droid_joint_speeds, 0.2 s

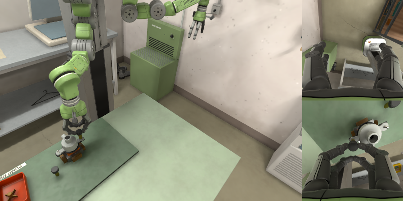R joints 54 -33 73 65 131 133 -158, 289 -478 124, 0 0 -100, -56 -83 0, 20, tips 18 -16 147, 18 20 146, -18 7 143, -18 -5 143. L joints 39 -8 92 33 107 162 158, 418 474 287, 0 0 -100, 0 -100 0, 126, tips 18 74 147, 18 -74 147, -18 -74 147, -18 74 147. Torso joints 812. Base. Camera 775 -781 745, -35 67 -65, 85 52 8

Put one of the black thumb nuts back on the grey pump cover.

[-0.08, 0.05, -0.10, 0.08, -0.08, 0.10, 1.36, 0.96, 0.000, 0.000, 0.000, 0.000, 0.000, 0.000, 0.000, 0.000, 0.000, 0.000, 0.000, 0.000, 0.00, 0.00, -0.03, 0.03, -0.03, 0.03, -0.03, 0.00, 0.000, 0.000, 0.000, 0.000, 0.000, 0.000, 0.000, 0.000, 0.000, 0.000, 0.000, 0.000, 0.002, 0.000, 0.000, 0.00]
